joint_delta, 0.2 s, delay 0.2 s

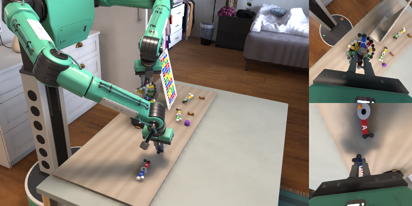R joints 73 32 -106 61 113 -53 -77, 689 -219 57, -3 37 -93, -100 -9 0, 11. L joints 92 2 -110 80 103 -92 21, 531 -26 233, -22 31 -92, 82 58 0, 21. Torso joints 778. Base. Camera 1040 -1094 770, -35 81 -48, 91 41 3

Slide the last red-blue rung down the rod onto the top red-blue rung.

R583552452666446558754489 L508501505503506494500500 T501 B500500500
